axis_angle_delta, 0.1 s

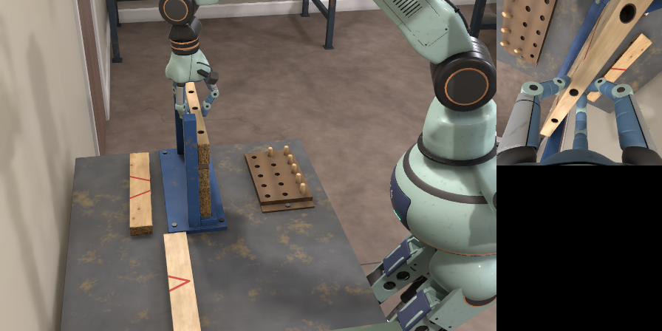R 520 -98 211, -6 -1 -100, 98 16 -6, 22, tips 0 -23 147, 12 11 144, -12 12 144. Base. Camera 422 1109 876, -2 -83 -56, -100 2 1

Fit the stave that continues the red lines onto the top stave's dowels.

position: 0.0 0.0 -0.9; rotation: 0.07 -0.99 0.10 0.1; gripper: 0.7; thumb: 0.0 1.4 -0.6; index: -0.5 -0.7 -0.3; middle: 0.5 -0.9 -0.4
base: 0.0 0.0 0.0
